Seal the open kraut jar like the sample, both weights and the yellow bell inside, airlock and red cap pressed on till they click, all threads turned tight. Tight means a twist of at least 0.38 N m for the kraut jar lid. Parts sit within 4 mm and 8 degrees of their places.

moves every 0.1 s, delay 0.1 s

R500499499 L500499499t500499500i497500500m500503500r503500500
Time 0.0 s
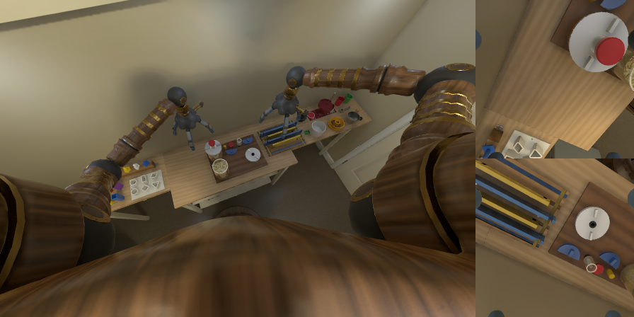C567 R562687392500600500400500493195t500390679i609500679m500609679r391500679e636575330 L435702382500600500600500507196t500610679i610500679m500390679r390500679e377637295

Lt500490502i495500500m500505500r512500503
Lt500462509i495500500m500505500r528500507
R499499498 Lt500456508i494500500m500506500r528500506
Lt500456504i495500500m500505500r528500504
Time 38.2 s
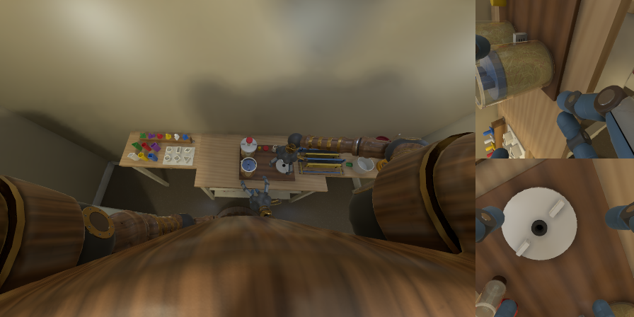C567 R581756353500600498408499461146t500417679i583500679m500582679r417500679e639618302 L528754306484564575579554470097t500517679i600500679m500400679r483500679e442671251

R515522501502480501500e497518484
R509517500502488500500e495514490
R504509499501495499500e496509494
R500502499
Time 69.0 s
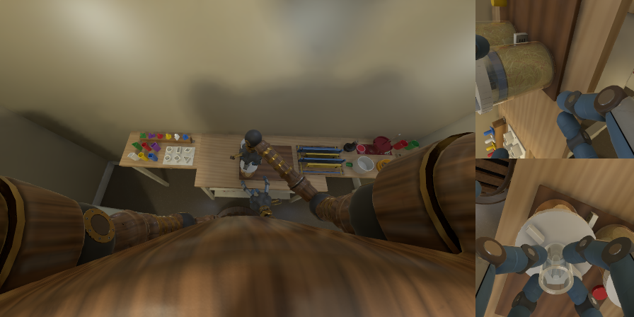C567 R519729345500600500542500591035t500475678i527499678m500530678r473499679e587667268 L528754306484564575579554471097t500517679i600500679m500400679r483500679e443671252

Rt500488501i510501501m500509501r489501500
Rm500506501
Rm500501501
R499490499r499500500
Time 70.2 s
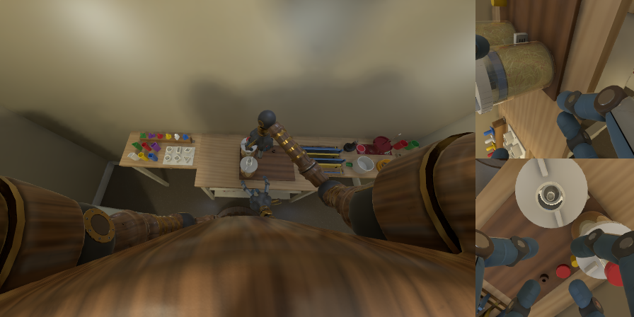C567 R535717364496600497489503599055t500462678i537500679m500537679r462500679e601657286 L528754306484564575579554471097t500517679i600500679m500400679r483500679e443671252

R526531540502468504500
R523535537502468505500
R518539535502468505500
R511544529503468504500
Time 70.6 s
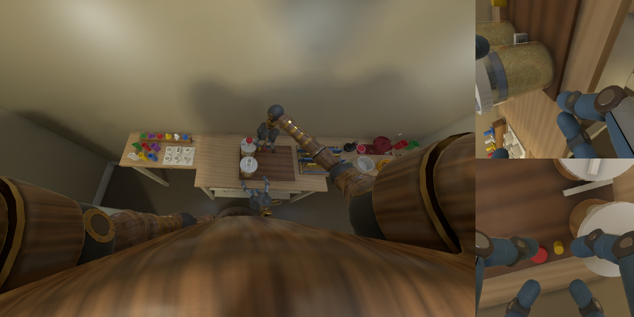C567 R545730379493600495448501586055t500462678i537500679m500537679r462500679e607650296 L528754306484564575579554471097t500517679i600500679m500400679r483500679e442671252

R502548521503469504500e489488528
R496547513503473504500e484493523
R493541507503478503500e481498517
R492533502503486502500e482501511
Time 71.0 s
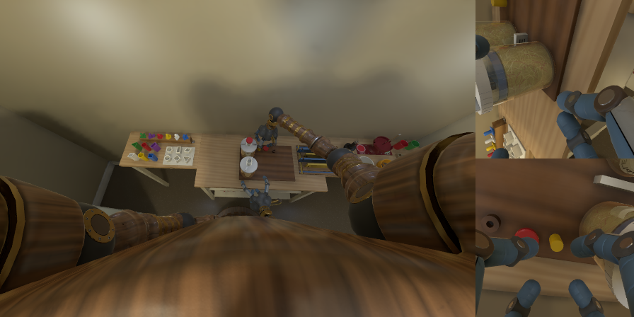C567 R546752390488599493414494550055t500462678i537500679m500537679r462500679e600644311 L528754306484564575579554471097t500517679i600500679m500400679r483500679e442671251

R494526500
R497516499
R499506499501500500500
hold
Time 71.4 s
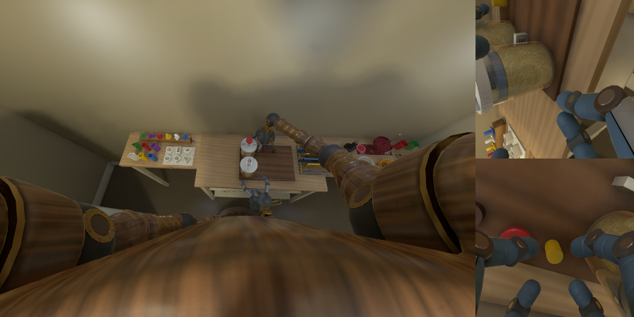C567 R545762391488599493410492543055t500462678i537500679m500537679r462500679e596645313 L528754306484564575579554471097t500517679i600500679m500400679r483500679e443671251

hold
R498505498t500502501i496500500m500496500r504500500
R497510497t500508501i491500500m500491500r509500500
R497512497t500511500i488500500m500488500r513500500
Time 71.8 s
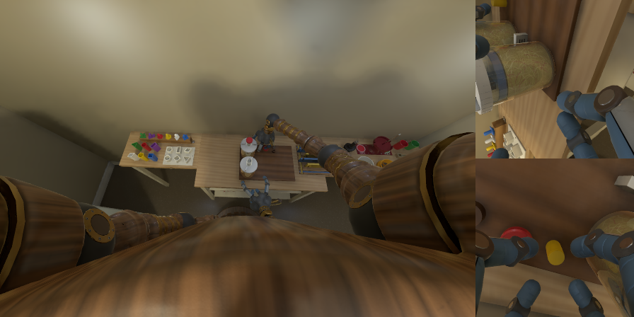C567 R544764391488599494410491542052t500463679i536500679m500536679r464500679e594646313 L528755306484564575579554471097t500517679i600500679m500400679r483500679e443671252

R497512497t500513500i487500500m500487500r513500500
R497511497t500513500i487500500m500487500r513500500
R498508498t500505500i497500499m500497499r504500499
Rt500505497i492500496m500492496r508500496
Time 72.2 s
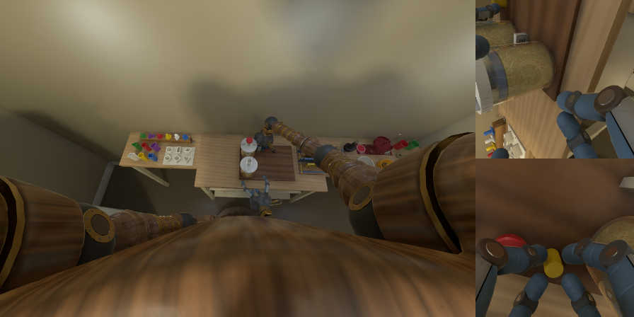C567 R544769390488599493410492542022t500479679i521500680m500521680r478500680e591646314 L528754306484564575579554471097t500517679i600500679m500400679r483500679e443671251

R500500499t500507496i488500494m500488494r513500494
Rt500509496i486500494m500486494r514500494
Ri488500495
Rm500489495
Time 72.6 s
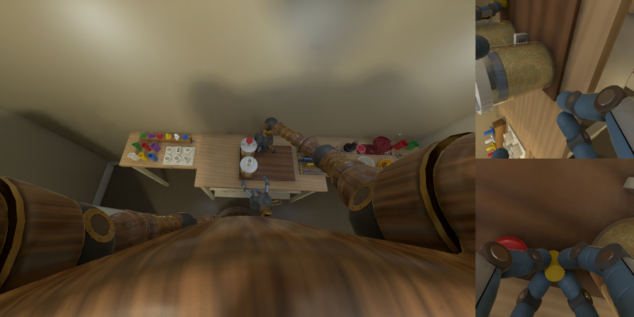C567 R544770390488599494410491542016t500482678i518500678m500518678r482500678e591647314 L528754306484564575579554471097t500517679i600500679m500400679r483500679e443671251

hold
R499497499
R499488499
R500477498
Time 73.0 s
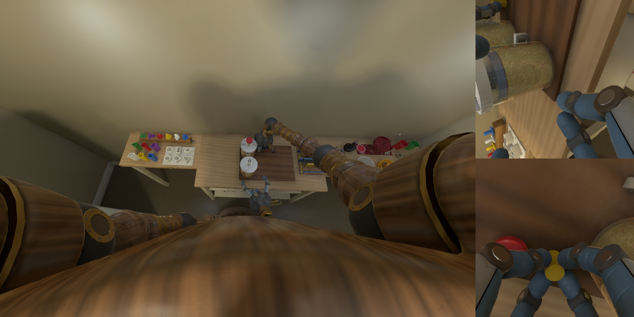C567 R544769390488599494410491542016t500482678i518500678m500518678r482500678e592646313 L528755306484564575579554471097t500517679i600500679m500400679r483500679e443671251

R503464496e524495494
R505454493e530493492
R508447490e531492489
R507443486e530492487
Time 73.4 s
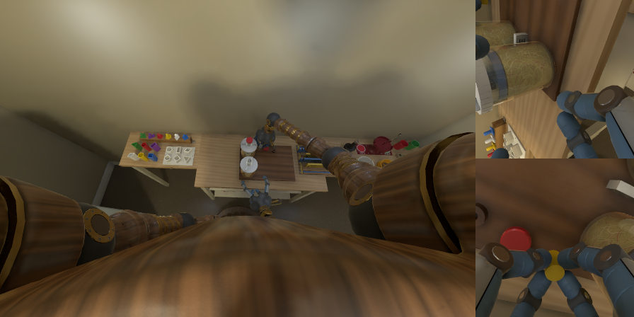C567 R545752388488599495410491542016t500482678i518500678m500518678r482500678e605644307 L528754306484564575579554471097t500517679i600500679m500400679r483500679e443671251

R499444480e526494487
R489448472e520497486
R481454466e514499487
R475459462
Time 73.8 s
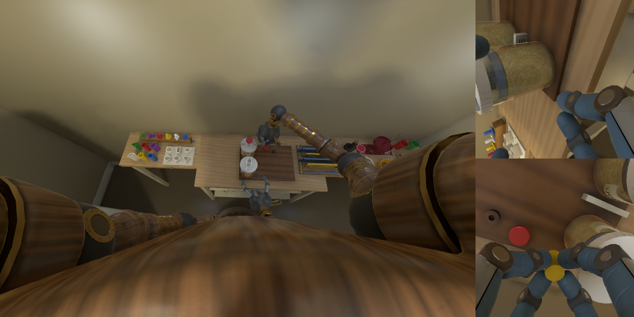C567 R544729379488599495410491543016t500482678i518500678m500518678r482500678e615643300 L528754306484564575579554471097t500517679i600500679m500400679r483500679e442671252

R470464459
R468469458
R467476458
R468482458
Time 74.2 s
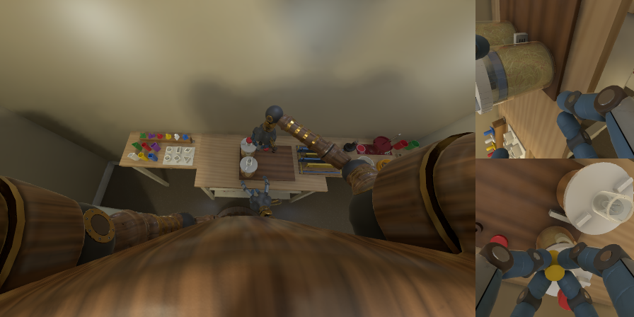C567 R531714362488599495410491543016t500482678i518500678m500518678r482500678e615646294 L528754306484564575579554471097t500517679i600500679m500400679r483500679e443671252

R472493462
R477504469
R484512478
R490514486
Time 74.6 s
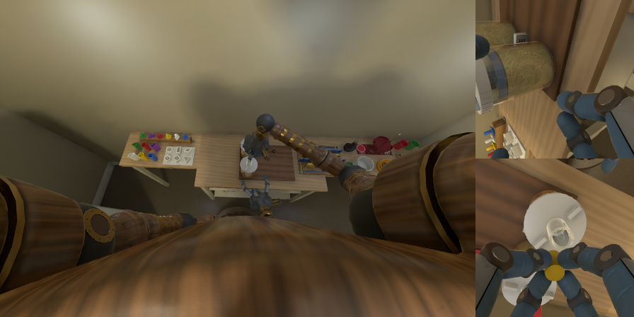C567 R520713348488599494410491542016t500482678i518500678m500518678r482500678e613649290 L528754306484564575579554471097t500517679i600500679m500400679r483500679e443671252

R495509494
hold
hold
hold
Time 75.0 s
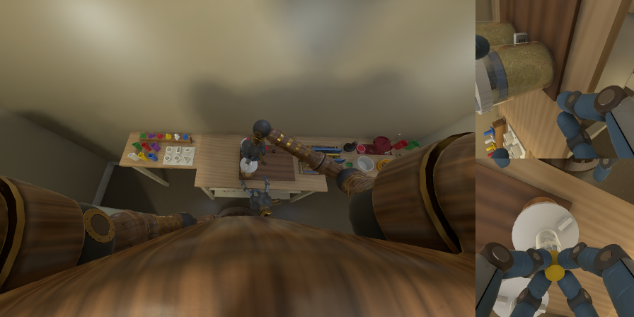C567 R519716346488599494410491542016t500482678i518500678m500518678r482500678e612650290 L528754306484564575579554471097t500517679i600500679m500400679r483500679e443671252

R499500498i488499494m501489494
R500502498
R500504499
R499505499
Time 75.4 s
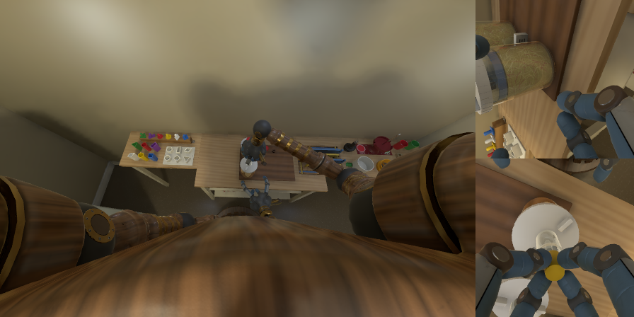C567 R519717346488599494410492542016t500481678i518499678m500518678r482500678e612650289 L528754306484564575579554471097t500517679i600500679m500400679r483500679e443671252

R499505499
R499505499
R499505498
R499505498
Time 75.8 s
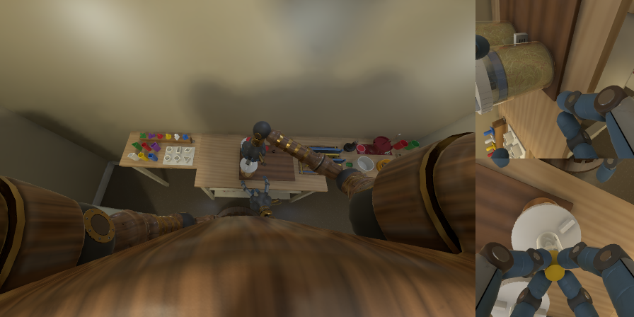C567 R519720346488599494410491542016t500481678i518499678m500518678r482500678e612651289 L528754306484564575579554471097t500517679i600500679m500400679r483500679e443671252

R499504499
hold
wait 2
Rt500504498i493500497m501494497r507501497
Rt500501500i499500500m500499500r501500500
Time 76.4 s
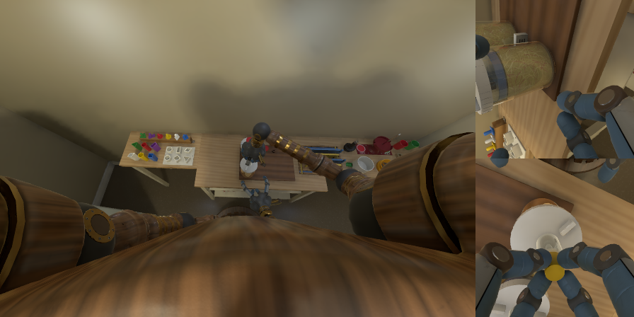C567 R519721346488599494410491542016t500481678i518499678m500518678r482500678e612651289 L528754306484564575579554471097t500517679i600500679m500400679r483500679e443671252

Rt500499500i501500500m500501500r499500500
Rt500498500i501500500m500501500r499500500
Rt500498499i502500499m500502499r498500499
Rt500497499i503500499m500503499r497500499
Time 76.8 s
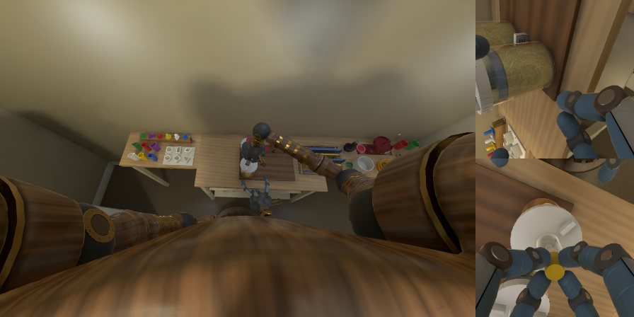C567 R519721346488599494410491542020t500479679i520499679m500519679r480500679e612651289 L528754306484564575579554471097t500517679i600500679m500400679r483500679e443671252

Rt500493500i509500500m500508500r492500500
Rt500487501i513500501m500514501r487500501
Rt500484501i517500501m500518501r483500501
Rt500482500i518501500m500519500r481500500
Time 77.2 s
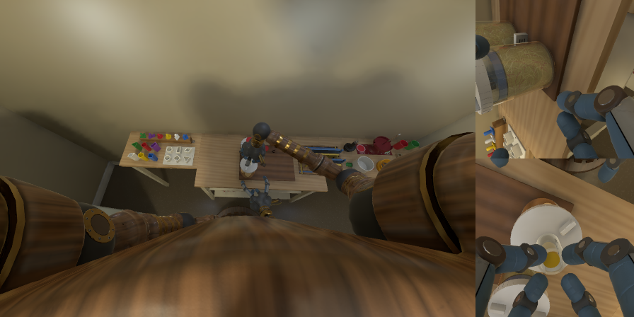C567 R519721346488599494410491542040t500469679i530499679m500529678r471500679e612651289 L528754306484564575579554471097t500517679i600500679m500400679r483500679e443671252

Rt500485500i517501500m500517500r483500500
hold
Ri506500500
hold
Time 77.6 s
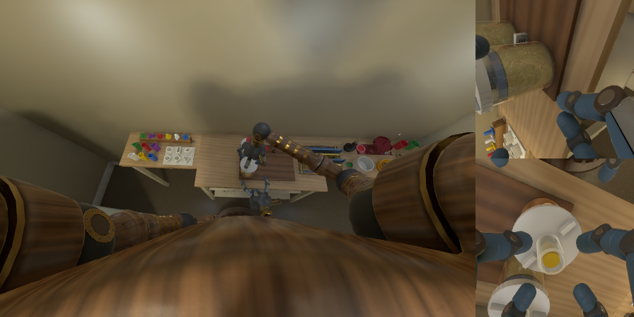C567 R519721346488599494410491542076t500452679i548500679m500548678r452500679e612651289 L528754306484564575579554471097t500517679i600500679m500400679r483500679e443671252

R501494500
R504483502
R513479509
R527488520
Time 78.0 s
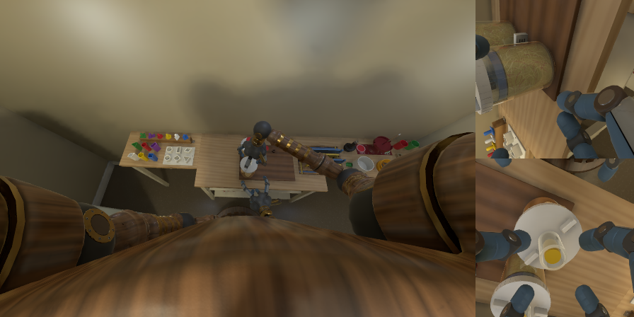C567 R521716347488599494410491542078t500451679i549500679m500549679r451500679e614649290 L528754306484564575579554471097t500517679i600500679m500400679r483500679e443671252

R538502527500501500500
R541516528500503500500
R540526527500506498500
R538532525500510497500
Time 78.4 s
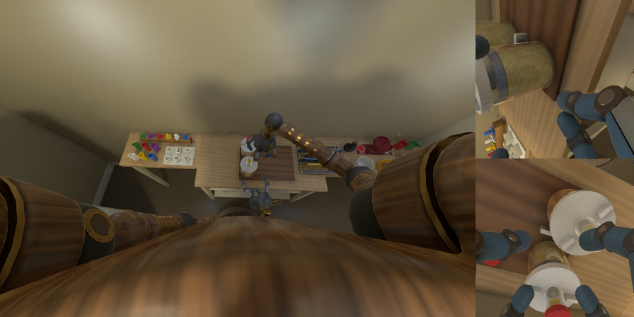C567 R537720358488599494411492545078t500451679i549500679m500549679r451500679e619645289 L528754306484564575579554471097t500517679i600500679m500400679r483500679e443671252

R535536524501513496500
R531538524501514495500
R525540526502514495500
R519542529502514496500
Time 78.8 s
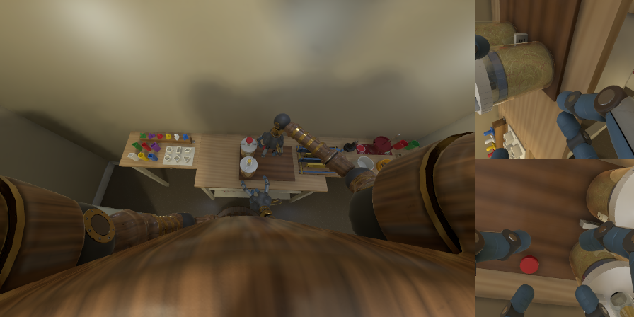C567 R553736370492600495421497561078t500451679i549500679m500549679r451500679e616647290 L528754306484564575579554471097t500517679i600500679m500400679r483500679e442671252

R511542531502513496500
R502539532503512496500e473503526
R495535529503511496500e471501528
R494530524503510496500e472500525
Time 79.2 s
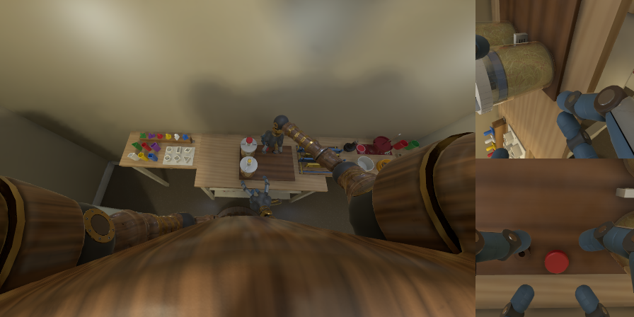C567 R558754384497600497434500575078t500451679i549500679m500549679r451500679e604649301 L528754306484564575579554471097t500517679i600500679m500400679r483500679e442671252

R494525518502508497500
R496520512502505499500
R497514506502503499500
hold
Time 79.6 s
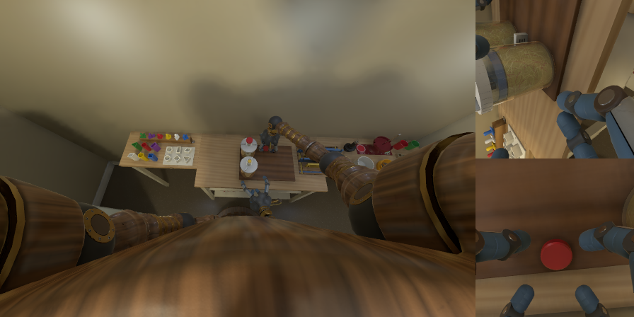C567 R557765391500600499442501582078t500451679i549500679m500549679r451500679e596649307 L528754306484564575579554471097t500517679i600500679m500400679r483500679e443671251

R498500499
hold
hold
R498505499t500506500i495500500m500496500r505500500
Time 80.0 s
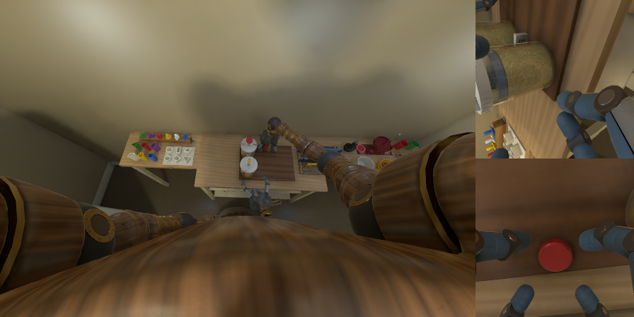C567 R556766392500600500443500582078t500451679i549500679m500549679r451500679e596649307 L528754306484564575579554471097t500517679i600500679m500400679r483500679e443671252

R499511499t500511500i490500500m500490500r511500500
R499513499t500513500i488500500m500489500r512500500
R499512499t500513500i488500500m500489500r513500500
R499510498t500513500i488500500m500488500r513500500
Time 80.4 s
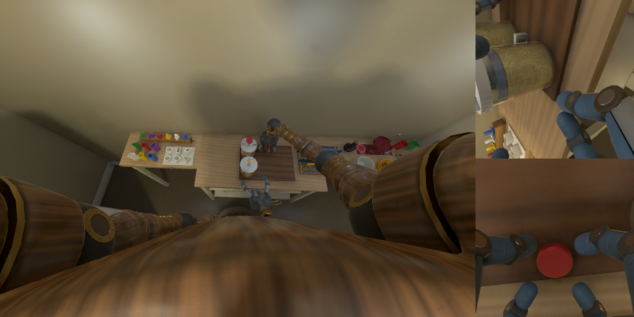C567 R556771392500600499443501582057t500463679i539500679m500540679r461500679e592649309 L528754306484564575579554471097t500517679i600500679m500400679r483500679e443671251

R499507498t500511500i488500500m500488500r513500500
R499503499t500506500i493500500m500489500r506500500
Rt500502499i498500499m500498499r502500499
Rt500505497i494500497m499494497r507501497
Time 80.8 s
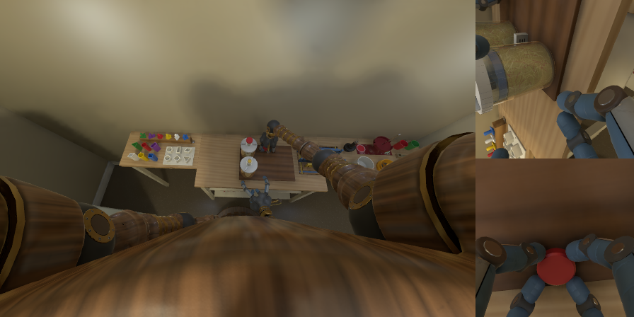C567 R556773392500600500443500582040t500472680i530500680m500531680r470499680e591649310 L528755306484564575579554471097t500517679i600500679m500400679r483500679e443671252

R499503498t500509495i490500494m499490494r511501494
Rt500510495i488500494m499487494r514501493
hold
R498500497r512500495
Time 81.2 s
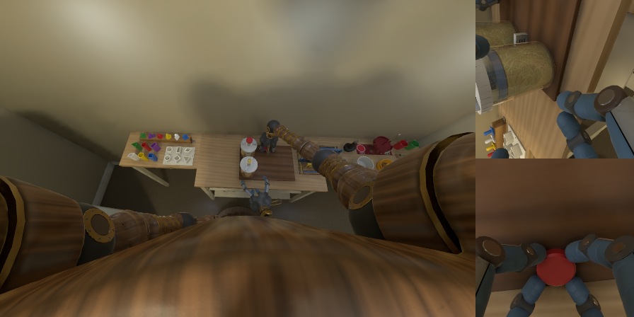C567 R557774392500600500443500582038t500473679i529500678m500532679r471500679e591649310 L528755306484564575579554471097t500517679i600500679m500400679r483500679e443671252

R498491496
R497480493
R497467486e524501483
R495458478e528502477
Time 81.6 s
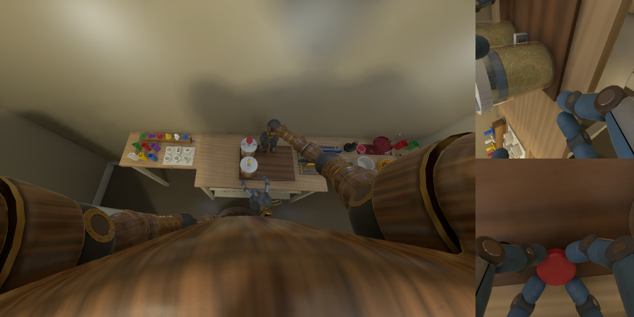C567 R556766389500600500443500582038t500473679i529500678m500532679r471500679e597650304 L528754306484564575579554471097t500517679i600500679m500400679r483500679e443671251

R493453473e526503473
R489451469e521503473
R483451468e516502477
R478453468e511502482
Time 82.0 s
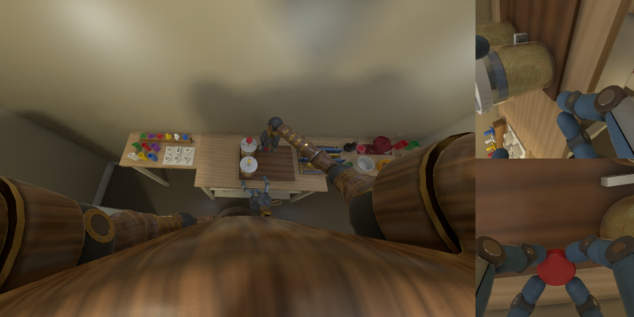C567 R551745377500600501443499582038t500473679i529500678m500532679r471500679e607652292 L528754306484564575579554471097t500517679i600500679m500400679r483500679e442671252

R473457467e506502487
R470459467
R468460467
R466461466
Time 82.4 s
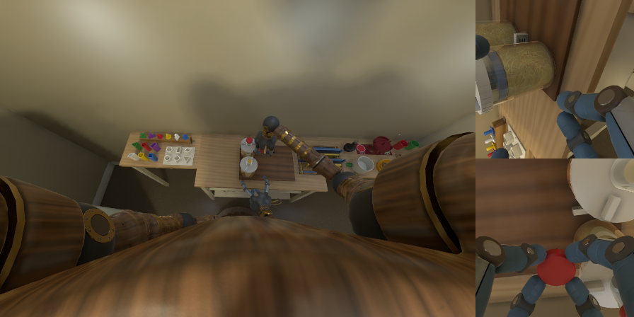C567 R539727364500600501443499582038t500473679i529500678m500532679r471500679e608654286 L528754306484564575579554471097t500517679i600500679m500400679r483500679e443671252

R466466466
R467472468
R469483470
R473495473
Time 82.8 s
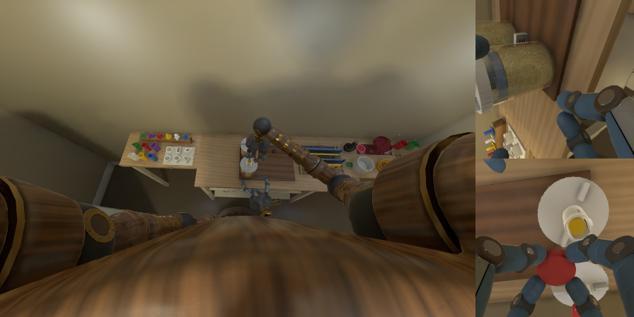C567 R525715350500600500443500582038t500473679i529500678m500532679r471500679e604656284 L528754306484564575579554471097t500517679i600500679m500400679r483500679e443671252

R481506481
R489512489
R494509494
hold
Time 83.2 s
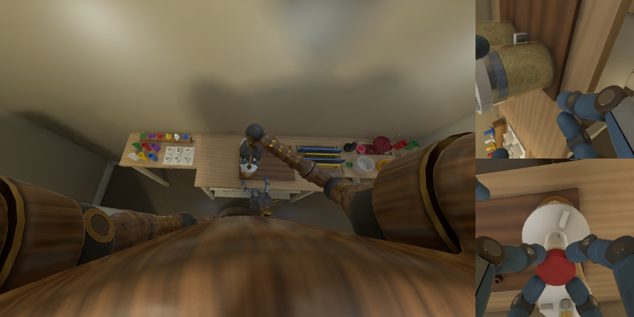C567 R519719345500600500443500582038t500473679i529500678m500532679r471500679e601658283 L528754306484564575579554471097t500517679i600500679m500400679r483500679e443671252

hold
hold
R499500499m501487494r513501494
R500503499
R500505499
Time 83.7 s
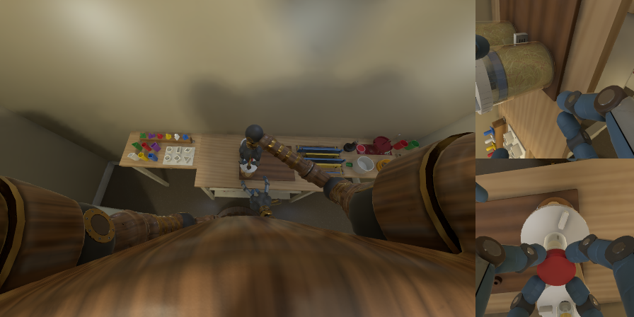C567 R519719345500600500443500582038t500473679i529500678m501532679r471500679e601658283 L528754306484564575579554471097t500517679i600500679m500400679r483500679e443671252

R500505499501500500500
R499504499
R499504499
R499504499
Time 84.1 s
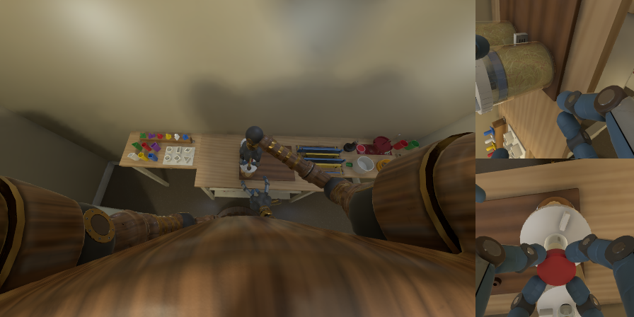C567 R519722345500600500443500582038t500473679i529500678m501531679r471500679e602658282 L528754306484564575579554471097t500517679i600500679m500400679r483500679e443671252

R499505499m499487494r513500494
R499505499
R499504498
R499502498
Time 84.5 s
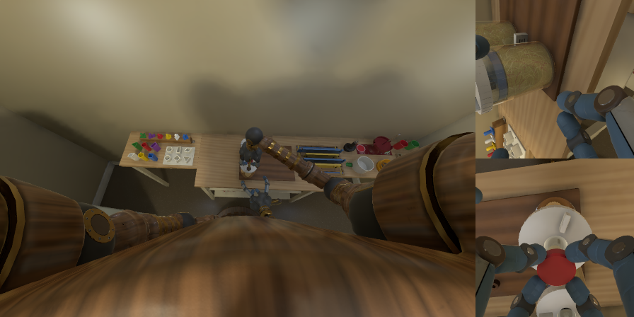C567 R519724345500600500443500582038t500473679i529500678m500531678r471500679e602658282 L528754306484564575579554471097t500517679i600500679m500400679r483500679e443671252

hold
hold
R499503499t500510496i486500494m499484493r515500493
R499506499t500516492i478500489m499476488r523500488
R499508499t500518491i475500487m499474487r526500486
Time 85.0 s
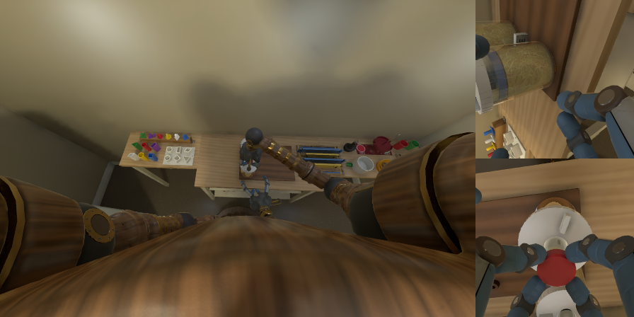C567 R519724345500600501443500582037t500474679i529500678m500531678r471500678e602658282 L528755306484564575579554471097t500517679i600500679m500400679r483500679e443671252

R499510499
R499512499t500518490i475500487m500474487
R499514499
hold
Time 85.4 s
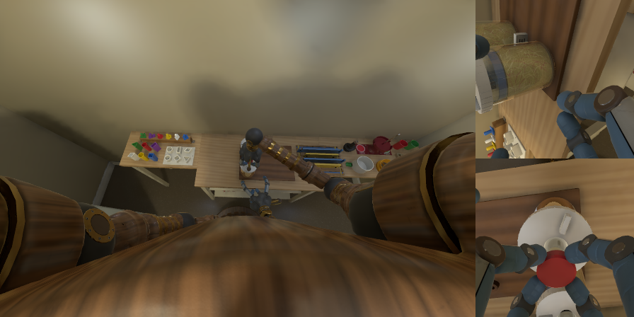C567 R519725346500600501443499582037t500474678i528500677m500531678r472500678e602658283 L528755307484564575579554471097t500517679i600500679m500400679r483500679e443671253

hold
hold
R499507499
R499501499
R499499499
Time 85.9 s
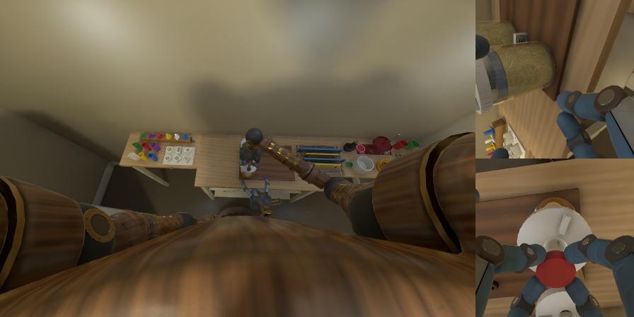C567 R519725346500600501443499582037t500474678i528500677m500531678r471500678e602658283 L528755307484564575579554471097t500517679i600500679m500400679r483500679e443671252

R499497499
R499497498
hold
hold
R499499498
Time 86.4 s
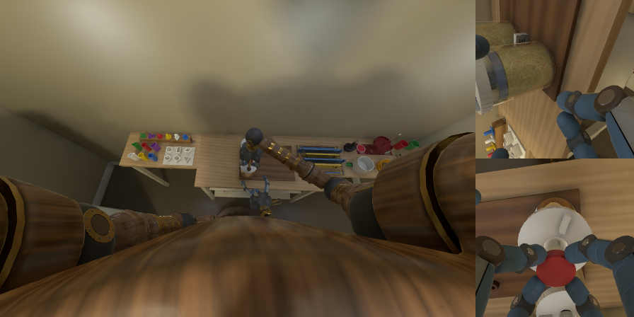C567 R519724345500600500443500582037t500474678i528500678m500531678r471500679e602658282 L528754306484564575579554471097t500517679i600500679m500400679r483500679e443671252

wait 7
R499499499t500517492m500475488
Rt500508496i488500495m500488495r513500494
Rt500500499i499500500m500500501r500500501
Rt500499500i501500500m500501500r499500500
Rt500499500i501500500m500501500r499500500
Rt500498500i502500499m500502499r499500499
Rt500497499i503500499m500503499r497500499
Rt500489500i510500500m500510500r490500499
